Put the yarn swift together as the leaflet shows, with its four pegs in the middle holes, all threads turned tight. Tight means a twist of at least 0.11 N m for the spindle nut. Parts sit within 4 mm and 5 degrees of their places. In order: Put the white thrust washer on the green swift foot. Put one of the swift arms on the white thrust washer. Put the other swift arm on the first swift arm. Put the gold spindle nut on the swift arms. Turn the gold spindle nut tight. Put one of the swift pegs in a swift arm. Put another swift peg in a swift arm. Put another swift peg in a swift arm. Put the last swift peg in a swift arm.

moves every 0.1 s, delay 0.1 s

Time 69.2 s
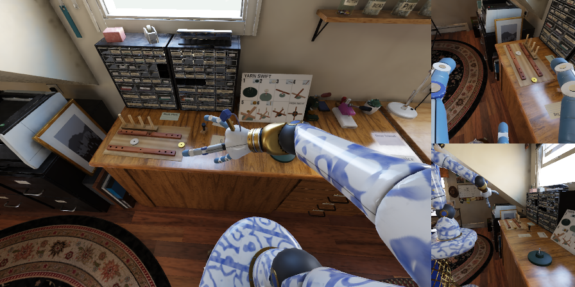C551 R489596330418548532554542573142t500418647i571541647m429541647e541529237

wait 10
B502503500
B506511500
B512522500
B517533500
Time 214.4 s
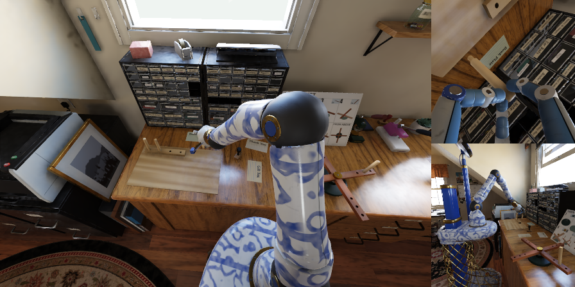C551 R482650387473569568479427565007t500495631i514506646m486506646e527544299

R555495498497511499500
R555496498498511499500
R556497498498511498500
R555498498498511498500
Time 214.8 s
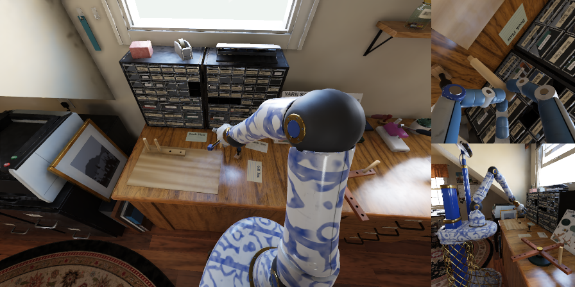C551 R508647386486572568490430571007t500495631i514506646m486506646e534540293

R555499498499511498500
R555500498499511499500
R555500498499511499500
R555500499500511498500
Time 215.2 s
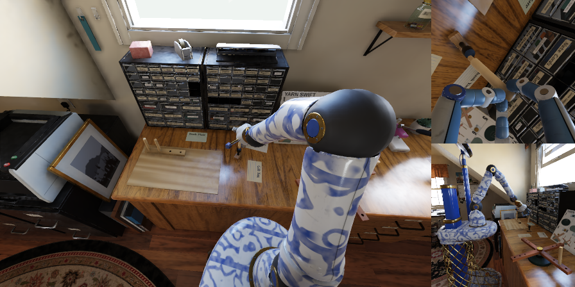C551 R532647385498573568500432573007t500495631i514506646m486506646e539538290

R554501498500511498500
R555502498501511498500
R555502498501511499500
R554502498501511499500
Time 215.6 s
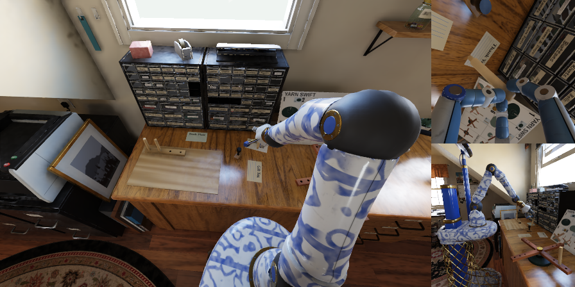C551 R555647384510573567510432572007t500495631i514506646m486506646e545538290

R554503498502511498500e519504504
R554504498502511498500
R555504498502511499500
R554505498503511499500
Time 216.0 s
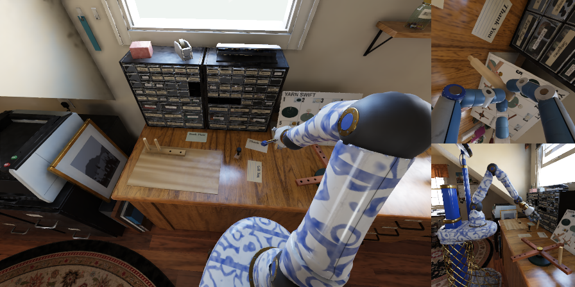C551 R575649383521572567519430569007t500495631i514506646m486506646e554540291

R554505498504511498500
R554506498504511498500
R554506498504510498500
R553507498504510498500
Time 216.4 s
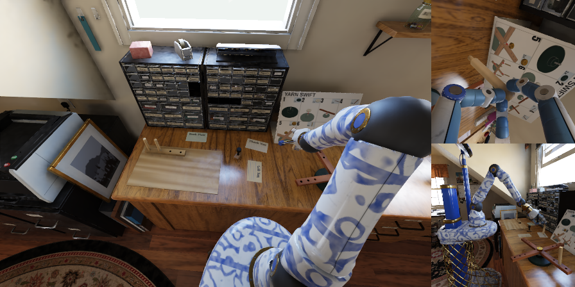C551 R602651382534568565529427561007t500495631i514506646m486506646e562544294

R551507497504510498500
R547506498504509498500
R537505498503507499500
R526503498503505499500
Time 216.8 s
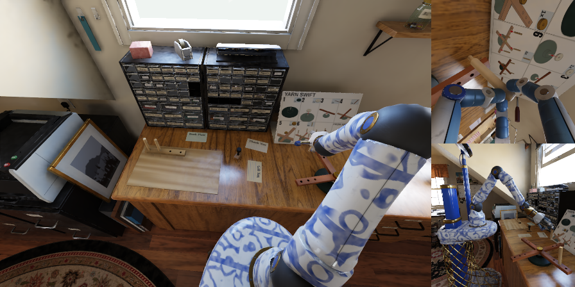C551 R623654380544563563535423553007t500495631i514506646m486506646e571549297

R513501499
R504501500
hold
hold
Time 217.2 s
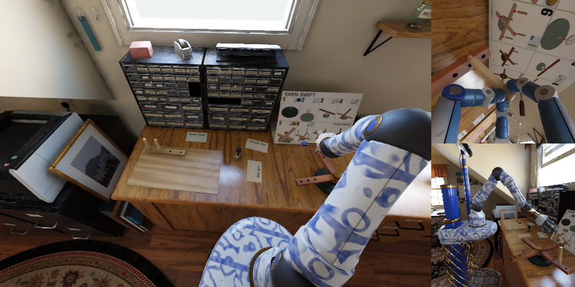C551 R631655380548561563537421549007t500495631i514506646m486506646e575552298

hold
R502499499
R504499499
R505499499
R505499500
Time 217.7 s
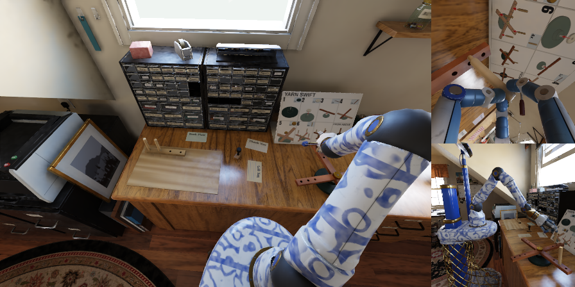C551 R632655380548561563537421549007t500495631i514506646m486506646e575552297

R505499500
R505500500
R504500499
R505499499
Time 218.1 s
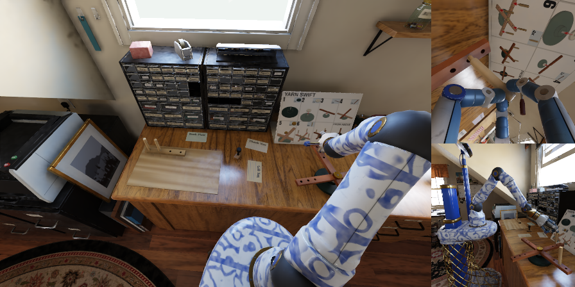C551 R634655380548561563537421549007t500495631i514506646m486506646e576552297

R505499499
R505500500
R504501501
R503503501
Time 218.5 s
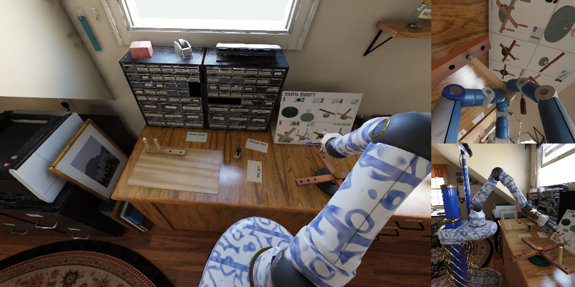C551 R636655379548561563537421549007t500495631i514506646m486506646e578553296

R502505500
R501506500
R500505500
R499505499
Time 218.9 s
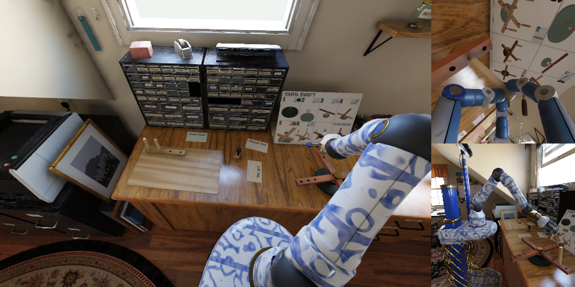C551 R637657380548561563537421549007t500495631i514506646m486506646e579554297

R499506499
R500506500
R500504500
hold
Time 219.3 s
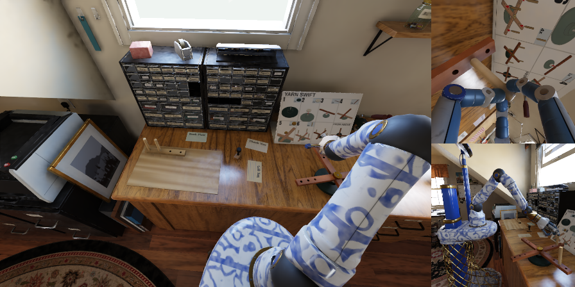C551 R636659379548561563537421549007t500495631i514506646m486506646e580555298

hold
R500500500
hold
Ri504502499m496502499
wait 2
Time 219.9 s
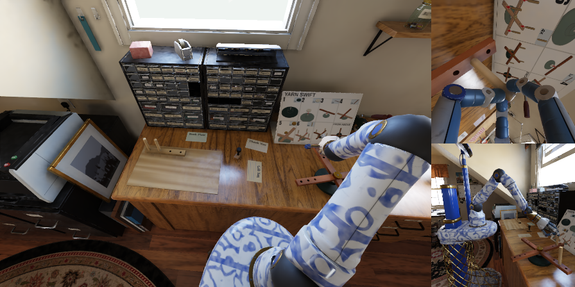C551 R636659379548561563537421549008t500495631i514506646m486506646e580556298

Ri504503500m496503500
Ri505504501m495505501
Ri504504502m496504502
hold
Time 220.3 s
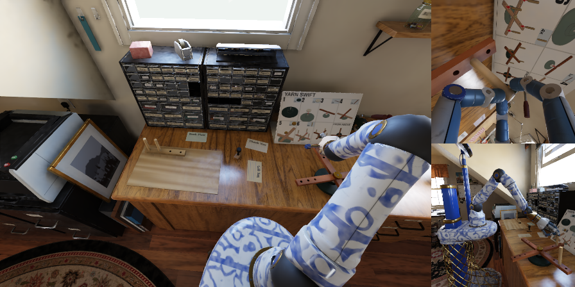C551 R636659379548561563537421549016t500495631i519509645m481509645e580556298

hold
Rm500501500
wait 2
R496493494
R491485488
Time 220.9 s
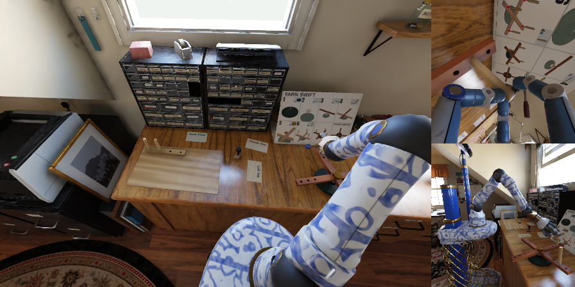C551 R636659379548561563537421549021t500495631i522512647m478512646e580556298

R487475485
R483470487499499500500
R469475492497496501500
R454484498496492502500
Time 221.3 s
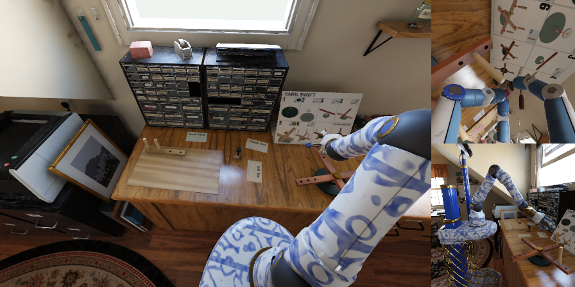C551 R630649374547562563536421550021t500495631i522512647m478512646e574547292

R446490502495490502500
R444492503495490502500
R442492503495490502500
R442492504495489501500
